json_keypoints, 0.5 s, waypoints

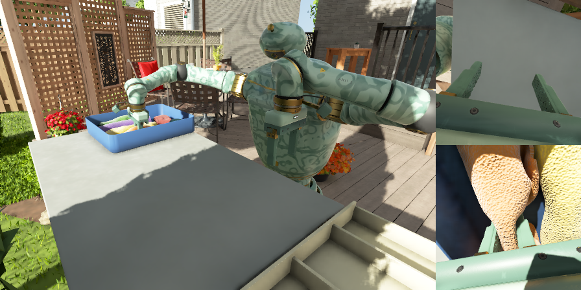R 591 -418 829, 0 -12 -99, 1 -99 12, 21. L 479 267 956, 0 1 -100, 100 6 0, 80. Base. Camera 975 620 1232, -58 -72 -39, -78 62 1
{"right": {"points": [591.1, -403.8, 948.6, 590.9, -397.3, 827.0, 591.4, -438.4, 831.9]}, "left": {"points": [479.4, 266.4, 1076.5, 529.4, 270.5, 956.5, 429.2, 264.3, 956.5]}, "base": [0.0, 0.0, 0.000]}

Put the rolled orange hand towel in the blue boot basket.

{"right": {"points": [592.5, -404.9, 944.6, 592.3, -391.1, 822.1, 593.1, -447.2, 828.8]}, "left": {"points": [477.9, 267.3, 1076.6, 528.9, 271.3, 957.0, 428.7, 265.0, 956.2]}, "base": [0.0, -0.5, 0.000]}
